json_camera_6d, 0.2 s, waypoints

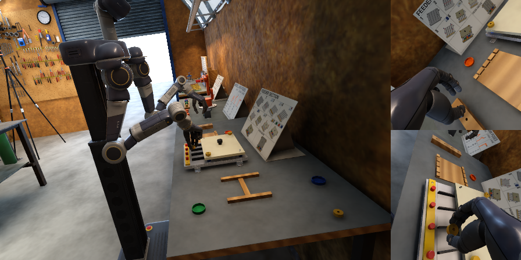R -13 78 1090, 14 94 32, 42 -35 84, 18, tips 15 28 124, 24 62 126, 6 61 126, -10 43 56, -22 41 51. L 33 -124 1488, 13 93 33, -95 2 32, 27, tips 15 -26 124, 24 -68 126, 6 -68 125, -10 -41 66, -21 -39 59. Base. Camera 519, -14 -93 -33
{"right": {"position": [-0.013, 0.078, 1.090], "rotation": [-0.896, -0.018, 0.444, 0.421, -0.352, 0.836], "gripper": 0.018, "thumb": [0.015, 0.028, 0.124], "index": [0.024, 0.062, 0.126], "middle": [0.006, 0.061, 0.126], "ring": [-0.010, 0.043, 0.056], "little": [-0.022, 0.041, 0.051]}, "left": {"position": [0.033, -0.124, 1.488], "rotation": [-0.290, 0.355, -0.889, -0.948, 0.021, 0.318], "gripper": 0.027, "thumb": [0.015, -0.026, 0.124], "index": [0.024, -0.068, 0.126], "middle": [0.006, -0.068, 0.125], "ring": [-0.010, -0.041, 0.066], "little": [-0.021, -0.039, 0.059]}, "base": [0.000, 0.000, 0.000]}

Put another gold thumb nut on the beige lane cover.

{"right": {"position": [-0.003, 0.053, 1.137], "rotation": [-0.926, 0.009, 0.377, 0.350, -0.352, 0.868], "gripper": 0.003, "thumb": [0.016, 0.039, 0.121], "index": [0.023, 0.058, 0.125], "middle": [0.006, 0.056, 0.124], "ring": [-0.010, 0.043, 0.056], "little": [-0.022, 0.041, 0.051]}, "left": {"position": [0.033, -0.124, 1.488], "rotation": [-0.290, 0.355, -0.889, -0.948, 0.022, 0.319], "gripper": 0.027, "thumb": [0.015, -0.026, 0.124], "index": [0.024, -0.068, 0.126], "middle": [0.006, -0.068, 0.125], "ring": [-0.010, -0.040, 0.066], "little": [-0.021, -0.039, 0.059]}, "base": [0.000, 0.000, 0.000]}
